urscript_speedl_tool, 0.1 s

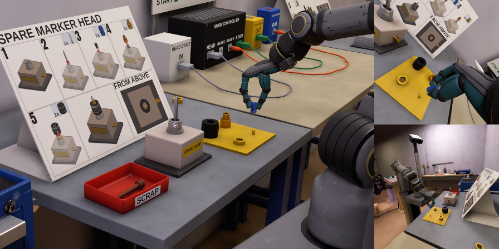R 175 451 1342, 0 100 0, -84 0 54, 8, tips 13 28 104, 20 47 105, 5 49 105. Base. Camera 536, 2 36 93, 100 -5 0

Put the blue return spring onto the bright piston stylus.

speedl(in_tool([0.136, 0.041, -0.173, 0.00, 0.00, 0.00]), a=5)
rq_move(255)
set_thumb([0.000, 0.000, 0.000])
set_index([0.000, 0.000, 0.000])
set_middle([0.000, 0.000, 0.000])
set_base([0.000, 0.000, 0.00])
